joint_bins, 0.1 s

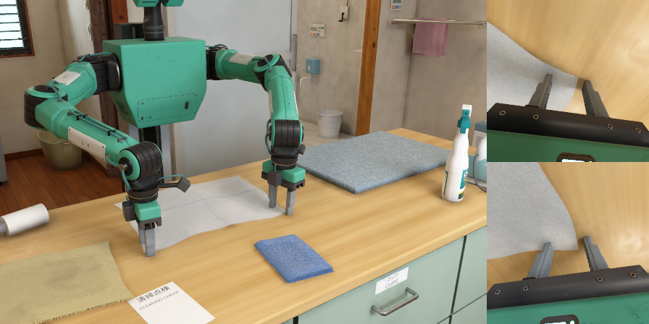R joints 87 34 -99 55 96 -82 -61, 753 -350 14, -5 1 -100, 99 -14 -5, 48. L joints 94 -2 -124 38 -58 75 -44, 768 27 14, -5 -2 -100, 98 21 -5, 47. Torso joints 595. Camera 1638 -672 543, -78 52 -34, 56 83 0

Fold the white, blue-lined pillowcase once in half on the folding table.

128 131 128 134 127 131 131 91 130 129 127 135 126 125 132 95 128
